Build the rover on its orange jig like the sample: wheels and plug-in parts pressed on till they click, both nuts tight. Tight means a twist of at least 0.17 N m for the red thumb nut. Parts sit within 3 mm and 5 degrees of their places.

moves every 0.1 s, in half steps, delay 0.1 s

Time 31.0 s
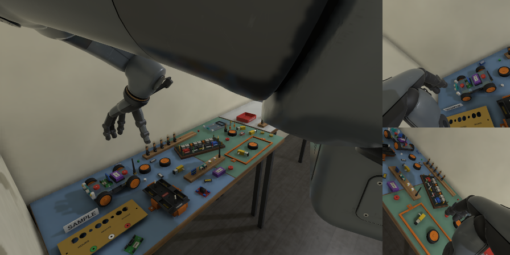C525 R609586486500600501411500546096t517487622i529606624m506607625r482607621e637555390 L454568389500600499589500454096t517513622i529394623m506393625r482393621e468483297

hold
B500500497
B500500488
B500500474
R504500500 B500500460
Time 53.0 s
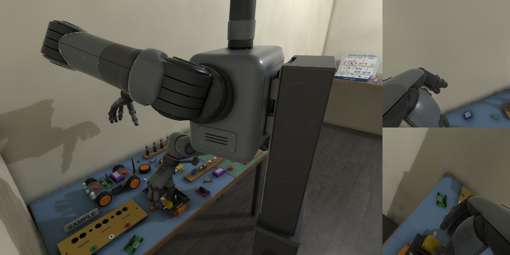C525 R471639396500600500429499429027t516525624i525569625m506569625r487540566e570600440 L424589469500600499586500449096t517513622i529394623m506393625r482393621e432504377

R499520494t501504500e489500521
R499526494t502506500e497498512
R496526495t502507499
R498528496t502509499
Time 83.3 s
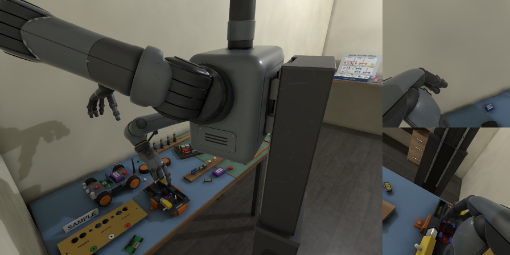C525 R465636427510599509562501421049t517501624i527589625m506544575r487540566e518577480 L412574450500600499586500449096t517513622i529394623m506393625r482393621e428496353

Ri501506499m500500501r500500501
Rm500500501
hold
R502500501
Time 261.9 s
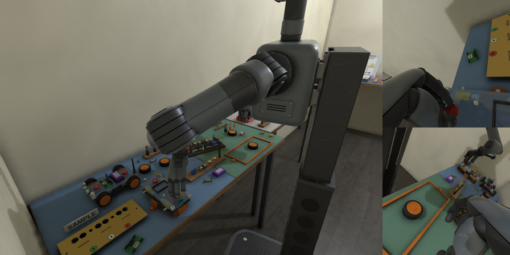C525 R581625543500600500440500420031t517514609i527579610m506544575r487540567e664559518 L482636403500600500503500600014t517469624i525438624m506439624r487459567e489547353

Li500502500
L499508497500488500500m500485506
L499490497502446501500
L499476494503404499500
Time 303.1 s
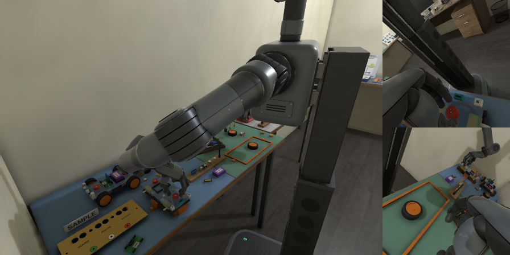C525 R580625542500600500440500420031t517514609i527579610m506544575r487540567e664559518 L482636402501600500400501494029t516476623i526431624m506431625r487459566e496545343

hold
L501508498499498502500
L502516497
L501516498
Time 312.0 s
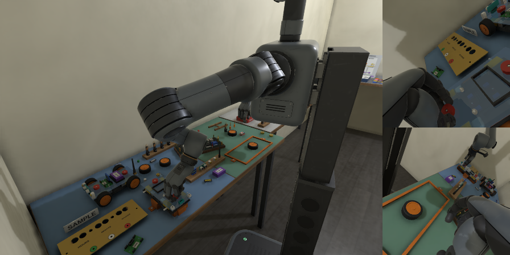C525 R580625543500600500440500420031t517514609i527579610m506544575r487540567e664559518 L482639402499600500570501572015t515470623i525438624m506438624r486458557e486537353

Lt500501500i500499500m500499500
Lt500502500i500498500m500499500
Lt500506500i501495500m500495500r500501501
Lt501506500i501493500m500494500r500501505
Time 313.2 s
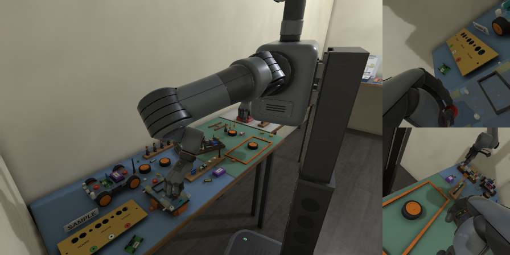C525 R581625543500600500440500420031t517514609i527579610m506544575r487540567e664559518 L482636402499600500553500585003t518458619i525439622m506438622r487460564e486537353

L499494502501392498500t498518505i501492502
L498500499500392500500
L499502497501392498500t500501500
L499502497501392498500
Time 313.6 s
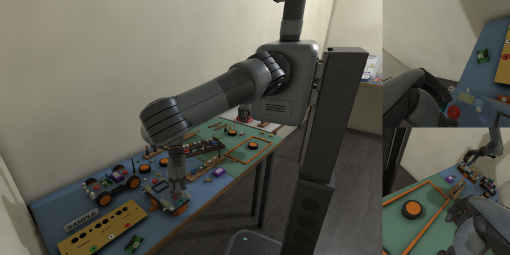C525 R580625543500600500440500420031t517514609i527579610m506544575r487540567e664559518 L482635402499600500475500597029t516476624i526431625m506431625r487460566e486543356

L499500497501392498500e515506479
L499500497500392500500
L499500497502392501500
L500504496503394499500
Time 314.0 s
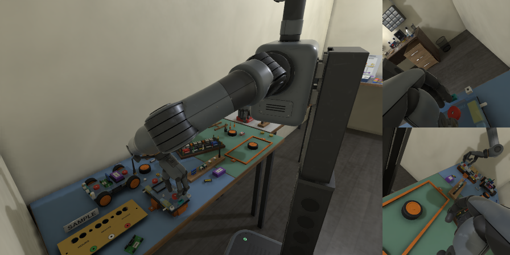C525 R580625543500600500440500420031t517514609i527579610m506544575r487540567e664559518 L482635402500600499413500548028t517475624i526431625m506430625r487460566e490545351

L500508496503400499500
L499506497502438501500
L501502498500478500500
hold
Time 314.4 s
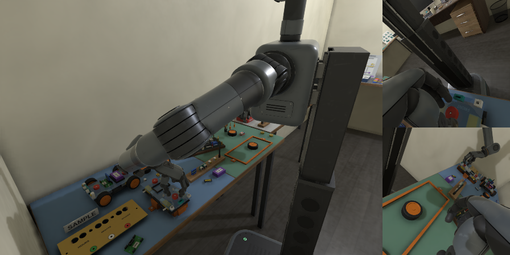C525 R580625542500600500440500420031t517514609i527579610m506544575r487540567e664559518 L482636401500600500400500493028t517475624i526431625m506430625r487460566e496543343

hold
hold
hold
hold
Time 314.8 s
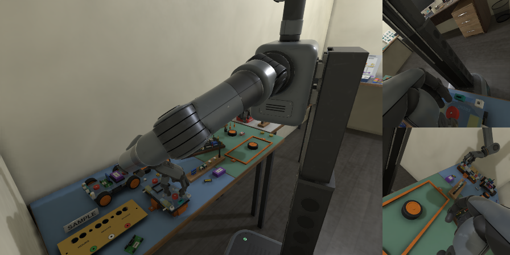C525 R580625543500600500440500420031t517514609i527579610m506544575r487540567e664559518 L482636402500600499400500492028t517475624i526431625m506430625r487460566e496543343

L501502498
hold
hold
hold
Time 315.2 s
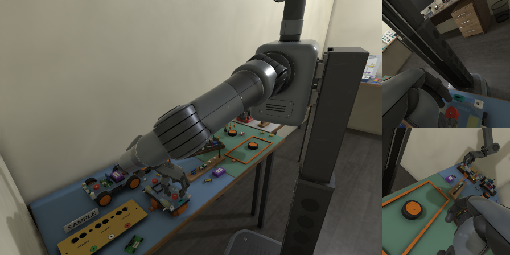C525 R580625543500600500440500420031t517514609i527579610m506544575r487540567e664559518 L482636401500600499400500493028t517475624i526431625m506430625r487460566e496543343

L497506501502500501500
L497512501
L497514501
L497510501
L500506500
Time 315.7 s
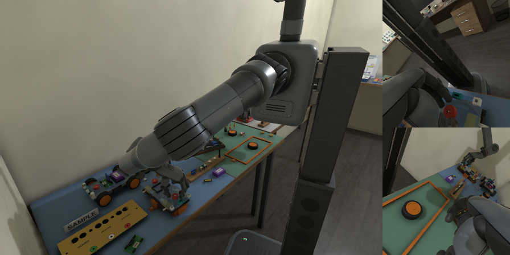C525 R581625543500600500440500420031t517514609i527579610m506544575r487540567e664559518 L482638402500600500400500493028t517475624i526431625m506430625r487460566e496545343

hold
hold
hold
Lt500494500i500505500m500505500
hold
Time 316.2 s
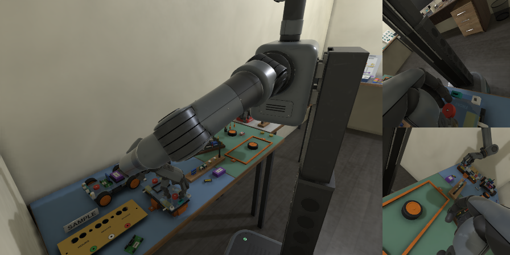C525 R580625543500600500440500420031t517514609i527579610m506544575r487540567e664559518 L481639402500600500400500493028t517475624i525432625m506431625r487460566e496545344

Lt500495500i500505500m500505500
Lt500500499i500501500m500505500
Lm500505500
Lt502479493i499511497m500508496r500500499
Lt505463485i499518493m500514492r500500497
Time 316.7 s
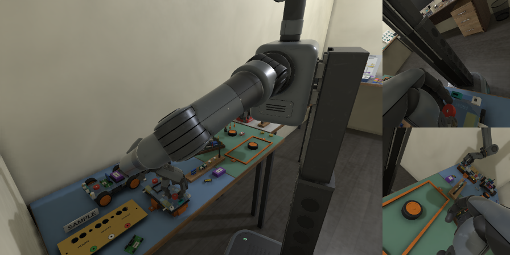C525 R581625543500600500440500420031t517514609i527579610m506544575r487540567e664559518 L482639402500600500400500493020t517473623i525436625m506437625r487460566e496545344

Lt504465486i499517494
Lt505462482i498519492m500516492r500500497
Lr500500497
L499500502500522500500t506462481i498520492m500517491r500500497
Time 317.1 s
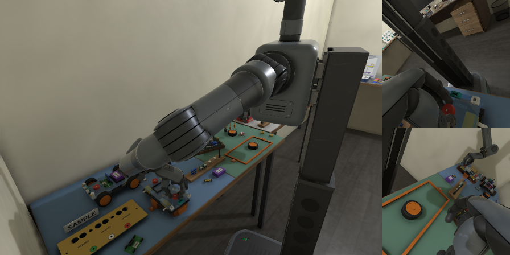C525 R580625543500600500440500420031t517514609i527579610m506544575r487540567e664559518 L481639401500600500400500493015t516469623i525437624m506437624r487460563e496545344

L499502502500558500500t506461481m500518491r500500497
L499502502500564500500t506461480i498521492r500500497
L499502502500536500500t507457476i498523490m500521489
Lt509453471i498526488m500523487r500499498
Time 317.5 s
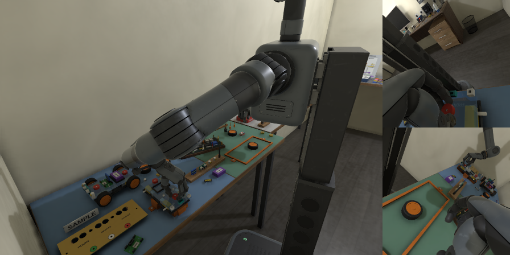C525 R580625543500600500440500420031t517514609i527579610m506544575r487540567e664559518 L481639402500600500403500526015t516468623i525437624m506437624r487460559e493546348

Lt509452471i498527488m500524487
Lr500499499
L502502501499518502500r500499499
L501502503499548502500
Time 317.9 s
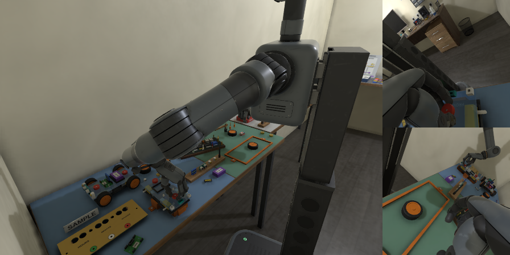C525 R581625543500600500440500420031t517514609i527579610m506544575r487540567e664559518 L481639402500600501404500528014t516468623i525437624m506437624r487458557e492547348

L501502503500552500500
L499502502500530500500
hold
hold
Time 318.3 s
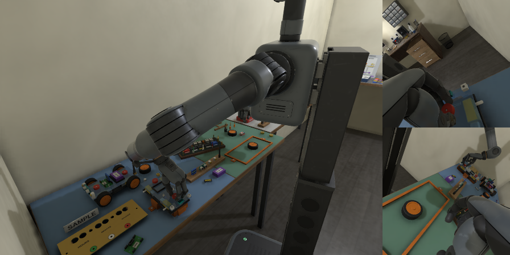C525 R581625543500600500440500420031t517514609i527579610m506544575r487540567e664559518 L481639402500600500415500553014t516468623i525437624m506437624r487458557e490547352

hold
L501502503500532500500
L501502503500558500500
L501502503500546500500
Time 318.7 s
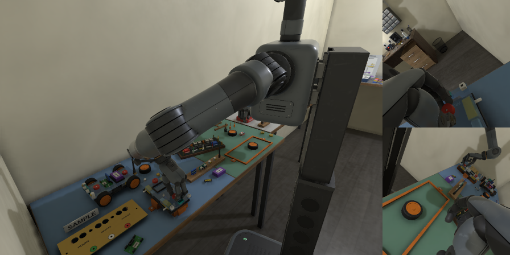C525 R581625543500600500440500420031t517514609i527579610m506544575r487540567e664559518 L481639402500600500424500566014t516468623i525437624m506437624r487458557e489547353

hold
hold
L502502501502532501500
L501502503501560503500
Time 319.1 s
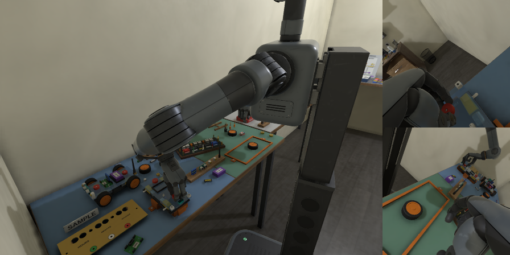C525 R581625543500600500440500420031t517514609i527579610m506544575r487540567e664559518 L481639402500600500436500577014t517468623i525437624m506437624r487458557e488547354

L501502503499546502500
L499502502500518500500
Li498528487r500499500
L500502500
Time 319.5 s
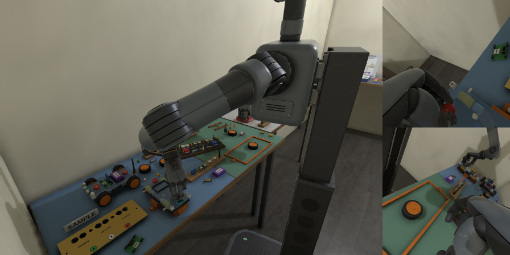C525 R581625543500600500440500420031t517514609i527579610m506544575r487540567e664559518 L481639402500600500458500591014t518467623i525436625m506438624r487458557e487546356

L500502500502506501500
L502502501501532503500
L501502503501556503500
L501502503500544500500
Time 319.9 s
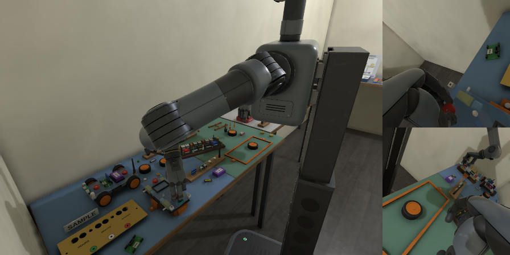C525 R581625543500600500440500420031t517514609i527579610m506544575r487540567e664559518 L481639402500600500472500596014t518468623i525436625m506438624r486457557e487546356

hold
L499502502502506501500
hold
Lt505453471
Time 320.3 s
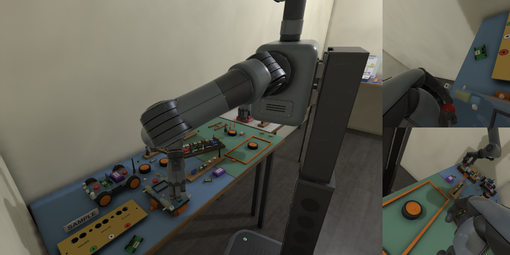C525 R580625543500600500440500420031t517514609i527579610m506544575r487540567e664559518 L481639402500600500486500599014t518467623i525436625m506438624r486457557e486545357

L501502503502506501500
L501502503502532501500
L502502501502556501500
L502502501500544500500
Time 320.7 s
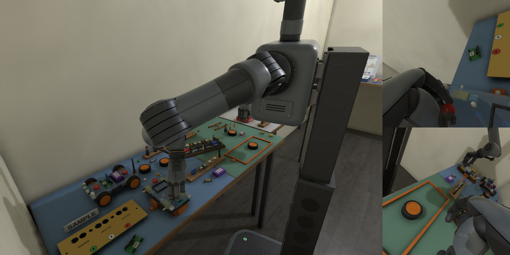C525 R580625543500600500440500420031t517514609i527579610m506544575r487540567e664559518 L481639403500600500501500600014t517467623i525437625m506437624r486457557e486544357

L502502501500518500500
hold
hold
L501502503502532501500
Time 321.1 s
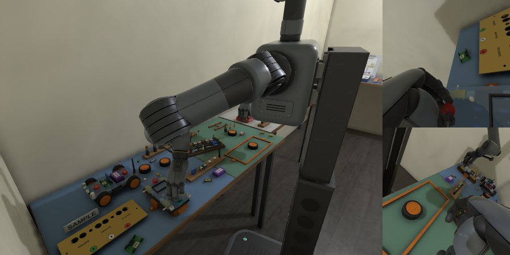C525 R581625543500600500440500420031t517514609i527579610m506544575r487540567e664559518 L481639403500600500514500599014t515467623i525436625m506437624r486457557e486543357

L501502503502560501500
L501502503500546500500
L501502503500518500500
hold
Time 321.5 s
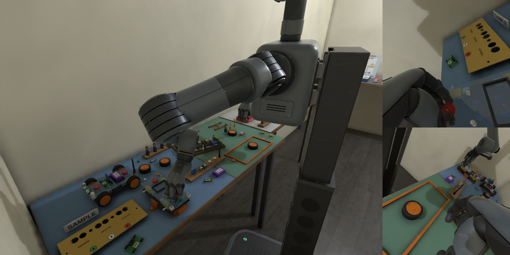C525 R581625542500600500440500420031t517514609i527579610m506544575r487540567e664559518 L482639403499600500541500591014t515467623i525436625m506438624r486457557e486541356

Lt510454472i498530486
L499502502501508498500
L499502502501534498500
L501502503502556501500e500476493
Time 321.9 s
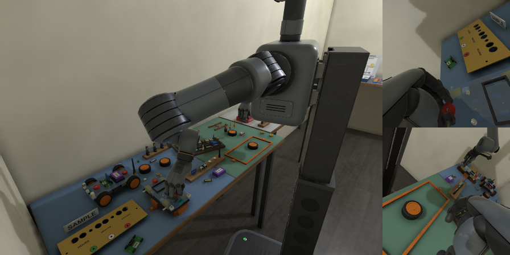C525 R581625543500600500440500420031t517514609i527579610m506544575r487540567e664559518 L482639402500600500546500589014t516467623i525436625m506438624r486457557e486541356

L500502504502544501500
Lm500520488
hold
hold
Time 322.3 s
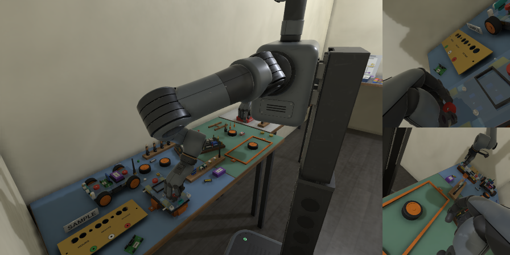C525 R581625542500600500440500420031t517514609i527579610m506544575r487540567e664559518 L482639402499600500565500576013t519467623i525435625m506440623r486457557e486537354

L497502505501478498500
L495502504501456498500
L498502503500466500500
hold
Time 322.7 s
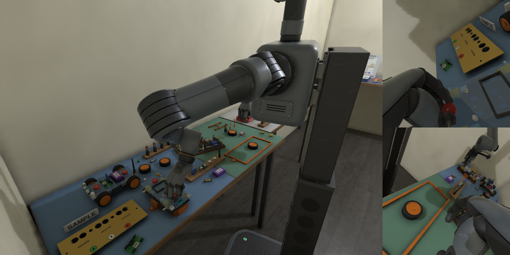C525 R581625543500600500440500420031t517514609i527579610m506544575r487540567e664559518 L482639402500600500550500587014t516467623i525436625m506438624r486457557e485539356

hold
hold
Lt504474490i499516495m500512495
L497502501t499500500i500501500m500501500
Lt500501500i500499500m500499500
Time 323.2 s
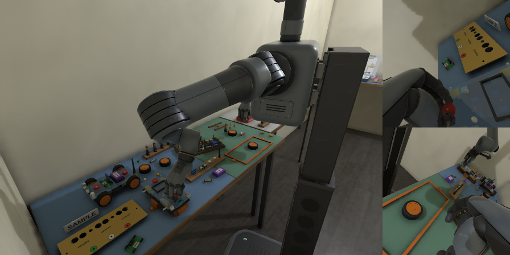C525 R581625543500600500440500420031t517514609i527579610m506544575r487540567e664559518 L482639403499600500548500588014t515467623i525435625m506438624r486457557e485540356

Lt500501500i500498500m500499500
Lt500500499m500499499
Lt500501500i500497500m500498500
Lt501507500i501494500m500494500r500501504
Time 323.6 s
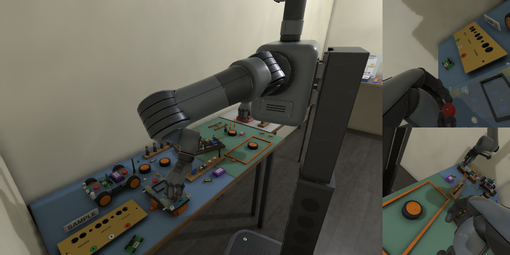C525 R581625543500600500440500420031t517514609i527579610m506544575r487540567e664559518 L482639403499600500548500588020t515471623i525434625m506435624r486457557e485539356

Lt501507500i501493500m500493500r500502506
Lt501504500i501494500m500495500r500502507
Li500495500m500500501r500501505
L501498498m500502500r500501504
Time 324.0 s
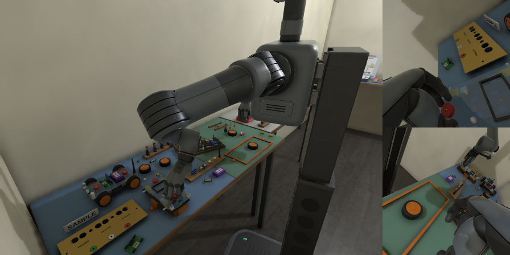C525 R581625543500600500440500420031t517514609i527579610m506544575r487540567e664559518 L482639403499600500548500588032t516477623i526428624m506428624r487459563e485540356

L501490498t500499500i500500501m500501500
L498482499501478498500t501492499i500504500m500503499
L497476498501440498500t502478494i499512498m500509497r500500498
L497480498500414500500t500501501i500504500m500501501r500500501
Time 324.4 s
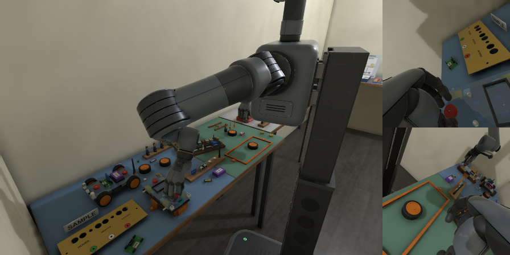C525 R581625543500600500440500420031t517514609i527579610m506544575r487540567e664559518 L482636402500600501537500593025t517472623i526429625m506431624r487460566e485539356

L498490499500404500500r500500501
L498500499501404498500t499512503
L499502497501406498500i500499500m500498500
L499500497501406498500
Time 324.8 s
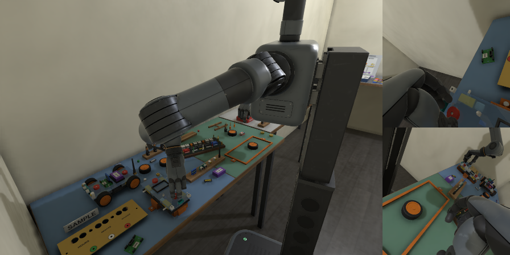C525 R580625543500600500440500420031t517514609i527579610m506544575r487540567e664559518 L481635402499600500468500595027t517475624i525431625m506432625r487460567e486542356

L499500497501404498500
L499500497501404498500
L501500498501406498500
L501502498503406499500
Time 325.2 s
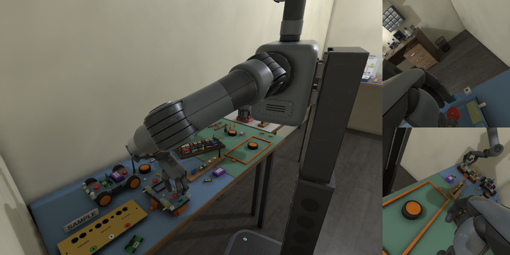C525 R580625543500600500440500420031t517514609i527579610m506544575r487540567e664559518 L481635402500600500414500550028t516475624i526431625m506431625r487460567e489544351

L501508498502406501500
L499508497500426500500
L501504498501464498500
hold
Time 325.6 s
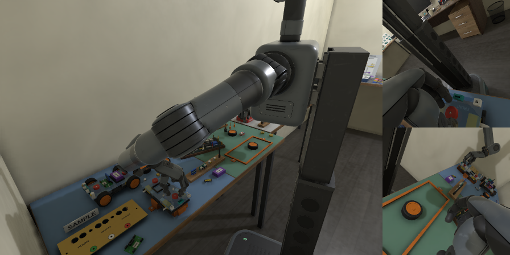C525 R581625542500600500440500420031t517514609i527579610m506544575r487540567e664559518 L481636402500600500400500493028t516475624i526431625m506431625r487460567e495543344

hold
hold
L501500498
L501504498
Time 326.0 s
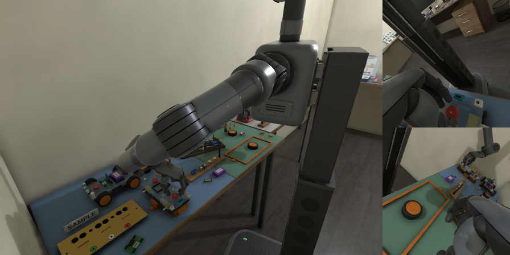C525 R580625543500600500440500420031t517514609i527579610m506544575r487540567e664559518 L481636402500600500400500492028t516475624i526431625m506431625r487460567e495543343

L500514500499502502500
L500518500
L499514502
hold
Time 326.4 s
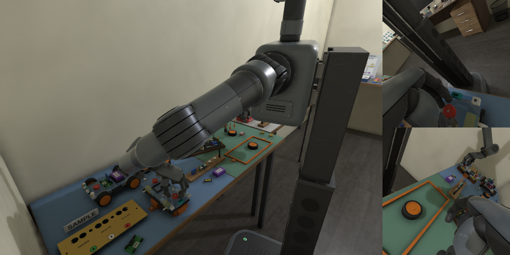C525 R580625543500600500440500420031t517514609i527579610m506544575r487540567e664559518 L481638402499600500400499493028t516475624i525432625m506431625r487460567e495544344

Li500499500
L501500498
hold
hold
Lt500494500i500504500m500505500
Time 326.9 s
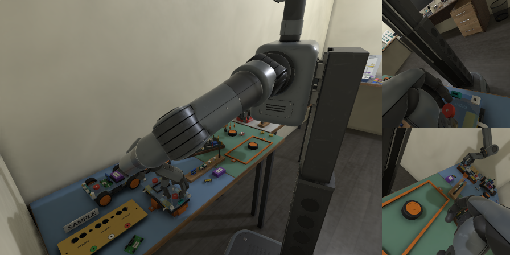C525 R581625543500600500440500420031t517514609i527579610m506544575r487540567e664559518 L481639402499600500400499493028t516475624i525432624m506431625r487460567e495545344

hold
Lt500494500i500505500m500505500
Lt500499500i500505500
Lt501489497i500504499m500505498r500500499
Lt504469487i499514495m500514493r500500497
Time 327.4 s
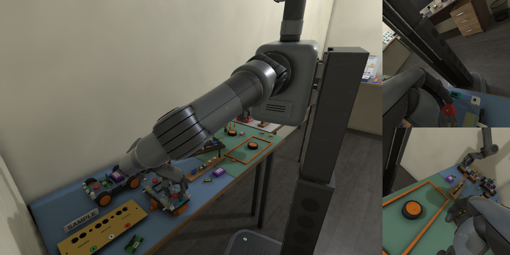C525 R581625543500600500440500420031t517514609i527579610m506544575r487540567e664559518 L482639402500600500400500493019t516472624i525436625m506435625r487460567e495545344

Lt505461481i499518493m500518491
Lt505463482r500500497
L502500501i499518493m500519491r500500497
Lt506460479i498521491m500522489r500500497
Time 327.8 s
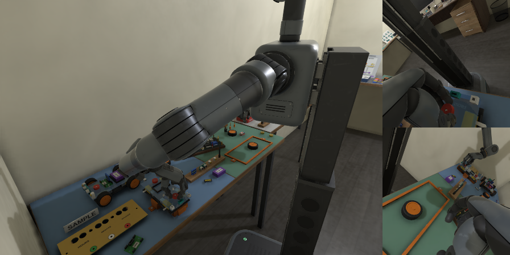C525 R580625543500600500440500420031t517514609i527579610m506544575r487540567e664559518 L481639402500600500400500493015t517468623i525437624m506435624r487460563e495545344

L501502503500520500500r500500497
L501502503500558500500t505462480i498519492m500521490r500500497
L501502503499564502500t505458476i498521491m500523488
L499502502499536502500t505454472i498524489m500524487r500499498
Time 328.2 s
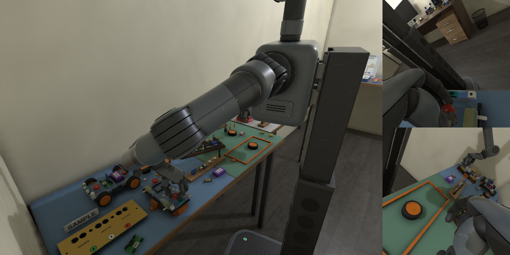C525 R580625542500600500440500420031t517514609i527579610m506544575r487540567e664559518 L481639402500600501402500518014t519468623i525437624m506437624r487460559e493546347

L500502500500512500500t505452470i498526488m500524487
Li498527488r500499499
Lr500499499
L500502500500518500500r500499499
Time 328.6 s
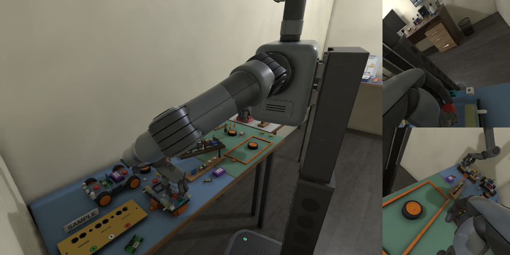C525 R581625543500600500440500420031t517514609i527579610m506544575r487540567e664559518 L481639402500600500404500527014t519467623i525437624m506438624r487459558e492546349

L502502501499548502500
L502502501499554502500
L500502500500532500500
hold
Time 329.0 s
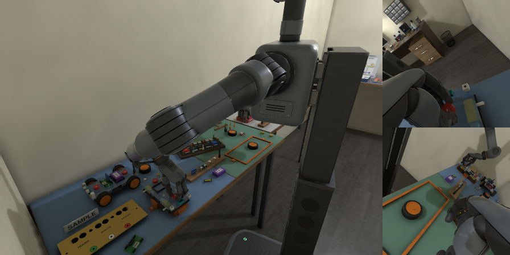C525 R580625543500600500440500420031t517514609i527579610m506544575r487540567e664559518 L481639402499600500415500552014t520467623i525436624m506438624r487458557e490546352

Lt503453471r500499500
hold
L502502501500518500500
L502502501500550500500
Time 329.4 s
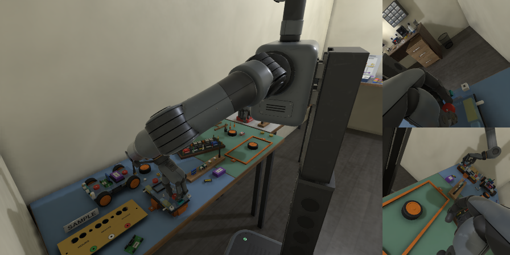C525 R580625543500600500440500420031t517514609i527579610m506544575r487540567e664559518 L481639402500600500416500554014t520467623i525436624m506438624r486457557e490547352

L502502501500554500500
L502502501499532502500
Lt501453470m500522488
hold
